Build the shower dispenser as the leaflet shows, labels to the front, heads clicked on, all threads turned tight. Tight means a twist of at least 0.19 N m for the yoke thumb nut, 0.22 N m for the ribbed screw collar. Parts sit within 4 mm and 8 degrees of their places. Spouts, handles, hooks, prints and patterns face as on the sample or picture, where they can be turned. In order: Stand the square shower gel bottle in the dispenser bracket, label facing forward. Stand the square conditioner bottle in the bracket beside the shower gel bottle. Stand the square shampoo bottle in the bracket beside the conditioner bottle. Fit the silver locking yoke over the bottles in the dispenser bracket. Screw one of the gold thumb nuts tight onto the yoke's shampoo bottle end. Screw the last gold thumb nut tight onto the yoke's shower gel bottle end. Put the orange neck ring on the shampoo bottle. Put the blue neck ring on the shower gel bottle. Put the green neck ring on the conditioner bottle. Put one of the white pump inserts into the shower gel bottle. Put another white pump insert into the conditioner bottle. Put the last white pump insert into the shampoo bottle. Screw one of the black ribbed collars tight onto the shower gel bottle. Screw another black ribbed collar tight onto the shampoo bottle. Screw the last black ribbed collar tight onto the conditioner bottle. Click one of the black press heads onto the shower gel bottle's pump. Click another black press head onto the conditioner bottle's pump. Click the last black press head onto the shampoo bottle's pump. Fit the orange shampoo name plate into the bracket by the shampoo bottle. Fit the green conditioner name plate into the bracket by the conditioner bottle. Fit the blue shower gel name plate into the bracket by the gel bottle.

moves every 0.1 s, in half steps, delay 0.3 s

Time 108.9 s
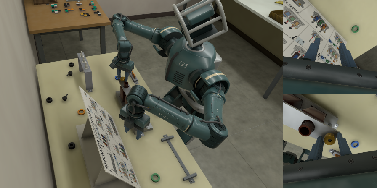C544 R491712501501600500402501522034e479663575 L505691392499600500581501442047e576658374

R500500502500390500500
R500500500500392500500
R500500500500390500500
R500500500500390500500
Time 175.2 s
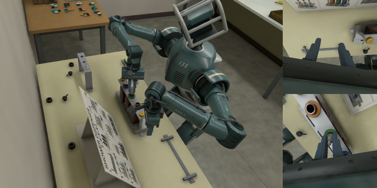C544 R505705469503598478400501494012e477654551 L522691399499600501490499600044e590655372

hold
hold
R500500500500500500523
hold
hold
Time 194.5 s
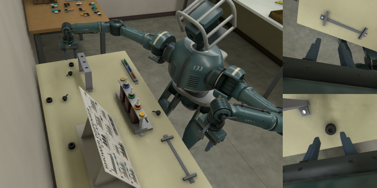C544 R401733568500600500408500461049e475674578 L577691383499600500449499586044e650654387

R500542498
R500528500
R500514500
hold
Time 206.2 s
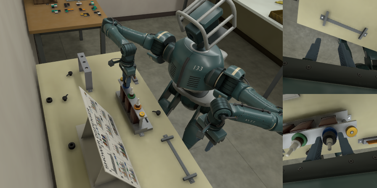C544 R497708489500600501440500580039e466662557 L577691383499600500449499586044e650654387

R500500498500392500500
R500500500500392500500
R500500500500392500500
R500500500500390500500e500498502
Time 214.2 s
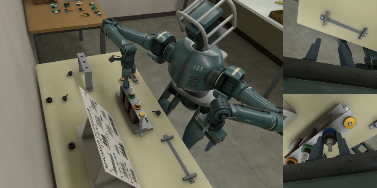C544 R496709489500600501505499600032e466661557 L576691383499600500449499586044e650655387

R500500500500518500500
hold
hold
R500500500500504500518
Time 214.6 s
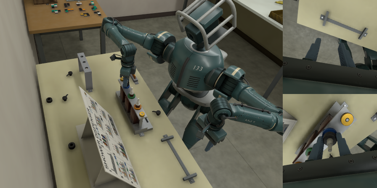C544 R497709489500600501523499597032e466660557 L577691383499600500449499586044e650655387

hold
hold
hold
R500496500
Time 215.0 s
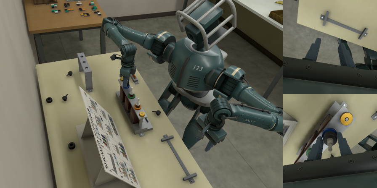C544 R497709489500600501524499597044e466660557 L576691383499600500449499586044e650655387

R500480500
R498460500
R491440496500498500500
R479438491498496499500
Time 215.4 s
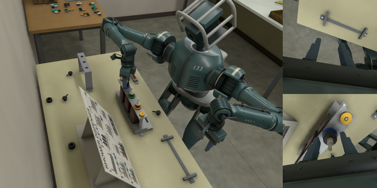C544 R496707489500600501525499597050e466660557 L576691383499600500449499586044e650655387

R451470479493484498500
R424510468487472497500
R412538463481456499500
R413546460473446501500
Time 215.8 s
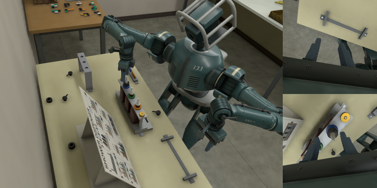C544 R491697486501600498519502598050e467658557 L577691383499600500449499586044e650655387

R416548455470440504500
R417548451469438508500e502524514
R420548446468438510500e499518502
R425548441466440513500e496518491
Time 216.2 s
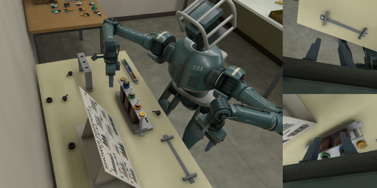C544 R473705478506598482483519597050e467665561 L577691383499600500449499586044e650655387

R429548432465442517500e492516477
R434544428466444519500e487522466
R437540423464444522500e488522460
R440540420463446524500
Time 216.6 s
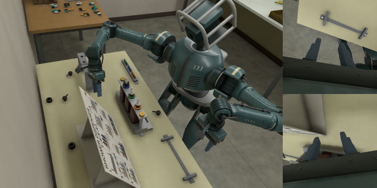C544 R457716465511592463442536573050e466669559 L576691383499600500449499586044e650655387

R445538415462448528500
R451536407462448530500
R459530403463452532500
R466526401461456535500
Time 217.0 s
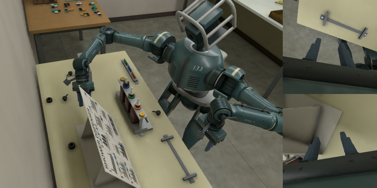C544 R444724448515582444413538532050e463674549 L577691383499600500449499586044e650655387

R475520397460458537500
R485516394463462534500
R496508404472474526500
R505504416482484519500
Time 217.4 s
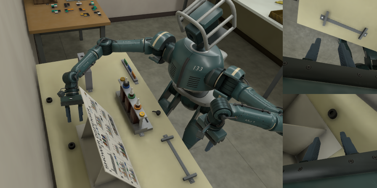C544 R436730427519568429402518492050e463684531 L576691383499600500449499586044e650655387

R506500436490492511500
R507498455495496505500
R504500476
hold
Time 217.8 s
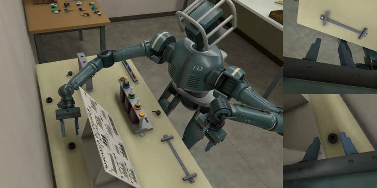C544 R436731410521560422403502476050e466690514 L577691383499600500449499586044e650655387

hold
hold
hold
R500516500
R500532500
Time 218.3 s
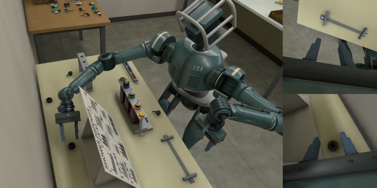C544 R437731407520559422403501475050e467690511 L576691383499600500449499586044e650655387

R502546500
R502548500
R500540500
R500528500
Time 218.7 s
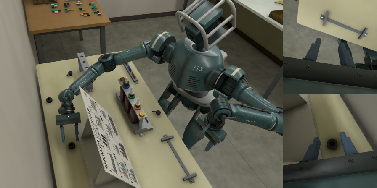C544 R437737407520559422403501475050e468693510 L576691383499600500449499586044e650655387

R500516500
hold
hold
hold
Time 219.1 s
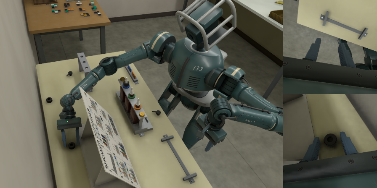C544 R437743406520559422403501475050e470696508 L576691383499600500449499586044e650655387

R500500500500500500460
R500500500500500500460
R500500500500500500460
R500500500500500500460
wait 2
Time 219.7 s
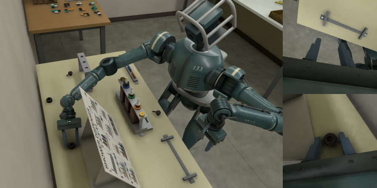C544 R437743407520559422403501475035e470696508 L577691383499600500449499586044e650655387

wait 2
R501480504
R501458510
R504440532
R510436555
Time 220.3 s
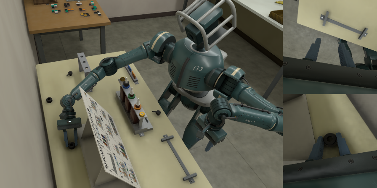C544 R437743407521559422403501475032e469695509 L576691383499600500449499586044e650655387

R512440578500496500500
R517448589500490498500
R522454593500478498500e493476584
R529454598500464498500e497476569
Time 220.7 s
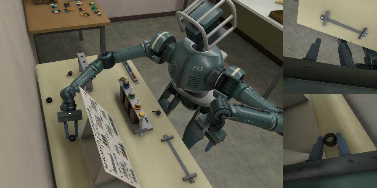C544 R438729418520559422403501475032e464689526 L576691383499600500449499586044e650655387

R539452593500456500500
R548448589500452500500
R556444581500452500500
R564440572500452500500
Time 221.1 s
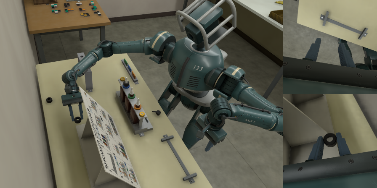C544 R443720436534559427409501458032e463684542 L577691383499600500449499586044e650655387

R574440562500452498500
R581440551500450498500
R590444537500450500500
R597450525500452500500
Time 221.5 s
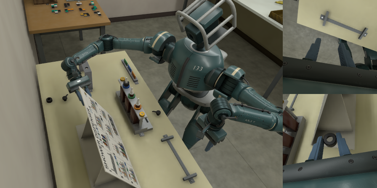C544 R458707454559559445431501427032e463681549 L577691383499600500449499586044e650655387

R601458509500452498500
R602466496500454498500e493488456
R603474484500462500500
R603482475500474500500
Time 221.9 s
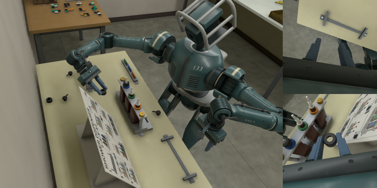C544 R475697460573560466457501410032e463679546 L577691383499600500449499586044e650655387

R601488468500486498500
R594494465
R583506470
R566520477
